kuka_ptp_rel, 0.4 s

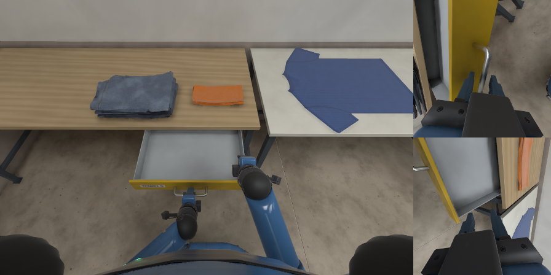R joints -23 -17 138 -16 -82 -69, 435 -132 901, 67 -1 -74, 74 -2 67, 38. L joints -47 -23 108 -38 -57 -29, 375 68 719, 70 0 -71, -71 0 -70, 36. Torso joints 630. Base. Head 0 55. Camera 103 0 1545, 57 0 -82, 0 -100 0

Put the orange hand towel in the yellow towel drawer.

R: PTP_REL {A1 1.60, A2 1.54, A3 -0.81, A4 1.72, A5 -1.23, A6 -1.98}
R: GRIP(51.0)
L: PTP_REL {A1 -2.51, A2 -2.02, A3 12.64, A4 3.61, A5 -10.82, A6 -5.42}
